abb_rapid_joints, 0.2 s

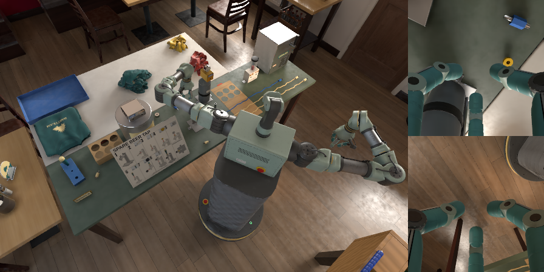R joints 96 85 -83 129 -125 124 91, 318 -408 266, 0 0 -100, 0 100 0, 31, tips 0 -24 147, 20 12 147, -20 12 146. L joints 66 85 -76 91 117 -96 -25, 376 576 135, -1 0 -100, -49 87 0, 38, tips 0 27 147, 23 -13 147, -23 -14 146. Torso joints 397. Base. Camera -621 25 1385, 50 20 -85, 42 -91 3
T_ROB_R: MoveAbsJ [95.9,85.2,-82.7,128.9,-124.6,124.4,91.2], vmax, fine, tool0;
T_ROB_R: g_MoveTo 30.7;
T_ROB_R: Set_thumb [0.0,-23.7,146.7];
T_ROB_R: Set_index [20.1,11.6,146.6];
T_ROB_R: Set_middle [-20.0,11.7,146.4];
T_ROB_L: MoveAbsJ [66.1,85.0,-76.5,91.4,116.9,-95.8,-25.4], vmax, fine, tool0;
T_ROB_L: g_MoveTo 37.8;
T_ROB_L: Set_thumb [0.0,26.9,146.8];
T_ROB_L: Set_index [23.1,-13.2,146.8];
T_ROB_L: Set_middle [-23.5,-13.7,146.3];
Set_torso [396.9];
Set_base [0.0,0.0,0.0];

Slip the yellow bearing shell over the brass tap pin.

T_ROB_R: g_MoveTo 30.6;
T_ROB_R: Set_thumb [0.0,-23.0,146.4];
T_ROB_R: Set_index [20.6,11.3,146.4];
T_ROB_R: Set_middle [-20.6,12.2,146.5];
T_ROB_L: MoveAbsJ [61.7,80.0,-77.6,77.1,114.5,-87.5,-30.9], vmax, fine, tool0;
T_ROB_L: g_MoveTo 38.2;
T_ROB_L: Set_thumb [0.0,27.4,147.1];
T_ROB_L: Set_index [24.0,-13.2,146.7];
T_ROB_L: Set_middle [-23.7,-14.0,146.3];
Set_base [0.1,0.0,0.0];
